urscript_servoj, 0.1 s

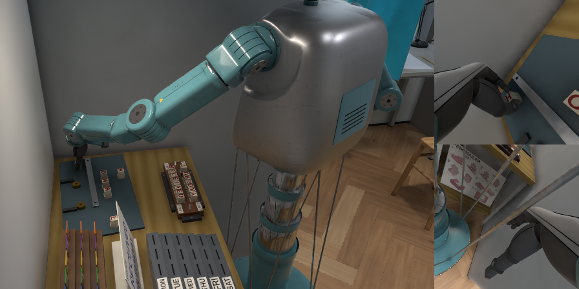R joints -32 29 -29 121 5 -49 -2, 161 -151 -5, -11 -10 -99, 76 63 -15, 96, tips 15 -12 123, 21 106 124, 4 106 125. L joints 34 39 -28 46 75 -40 -61, 538 454 38, 10 17 -98, -86 52 0, 15, tips 16 -26 124, 16 -68 126, 6 -43 74. Torso joints 431. Base. Camera -578 987 869, 57 -63 -53, -71 -70 7
servoj([-0.5536, 0.4993, -0.5026, 2.1039, 0.0845, -0.8493, -0.0272]) # right
rq_move(0) # right
set_thumb([0.015, -0.012, 0.123]) # right
set_index([0.021, 0.106, 0.124]) # right
set_middle([0.004, 0.106, 0.125]) # right
servoj([0.5981, 0.6742, -0.4812, 0.7976, 1.3082, -0.6931, -1.0710]) # left
rq_move(215) # left
set_thumb([0.016, -0.026, 0.124]) # left
set_index([0.016, -0.068, 0.126]) # left
set_middle([0.006, -0.043, 0.074]) # left
set_torso([0.431])
set_base([0.000, 0.000, 0.0000])

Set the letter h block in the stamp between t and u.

servoj([0.5997, 0.6714, -0.4809, 0.7912, 1.3098, -0.6918, -1.0766]) # left
rq_move(235) # left
set_thumb([0.016, -0.031, 0.124]) # left
set_index([0.015, -0.062, 0.126]) # left
set_base([0.000, 0.000, 0.0004])
